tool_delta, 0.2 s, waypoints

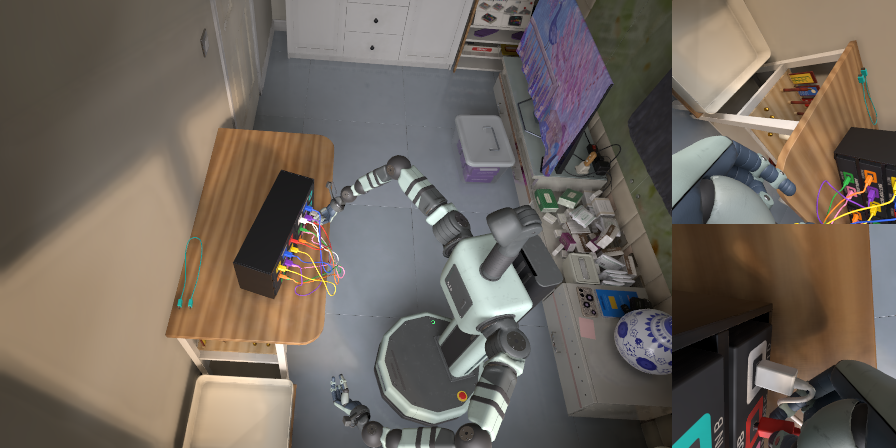R -14 1608 1074, -89 16 -43, 12 99 12, 0, tips 6 37 101, 13 54 106, 6 38 53, -8 36 47. L 86 1471 375, -24 -18 95, 52 -85 -3, 15, tips 12 -20 105, 13 -59 106, 6 -37 62, -8 -34 55. Base. Camera 1658, 5 83 55, 100 -5 0

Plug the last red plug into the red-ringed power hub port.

R501492509503500498500t511527483i508461477m500500500r500500501 L500500500500500500501t500500500m500500501r500500500 B500500500
